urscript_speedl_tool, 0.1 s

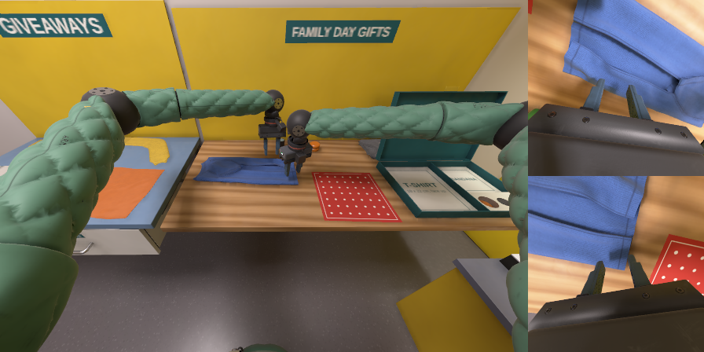R 115 447 551, 0 100 9, 92 -3 39, 41. L 33 433 669, -1 98 -18, -99 -4 -16, 40. Base. Head 0 40. Camera 502, 0 65 76, 100 0 0

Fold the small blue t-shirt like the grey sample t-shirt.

speedl(in_tool([-0.023, -0.012, 0.014, -0.05, 0.09, 0.58]), a=5) # right
rq_move(166) # right
speedl(in_tool([0.008, -0.139, 0.049, -0.03, 0.05, 0.27]), a=5) # left
rq_move(163) # left
set_base([0.000, 0.000, 0.00])
set_head([0.00, 0.00])
